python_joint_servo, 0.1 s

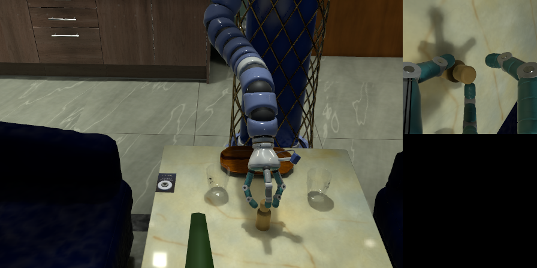R joints 50 15 -36 8 -44 -20 62, 1006 -149 790, 68 5 -74, 42 -84 33, 48, tips 0 -32 147, 28 16 146, -28 16 147. Torso joints 457. Camera 1945 -291 1635, -83 -3 -55, -4 100 0
arm.servo_j([0.875, 0.267, -0.632, 0.140, -0.760, -0.343, 1.082])
arm.gripper.move(0.048)
arm.move_thumb(0.000, -0.032, 0.147)
arm.move_index(0.028, 0.016, 0.146)
arm.move_middle(-0.028, 0.016, 0.147)
torso.move(0.457)

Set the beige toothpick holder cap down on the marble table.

arm.servo_j([0.851, 0.241, -0.633, 0.162, -0.813, -0.336, 1.029])
arm.move_middle(-0.028, 0.016, 0.146)
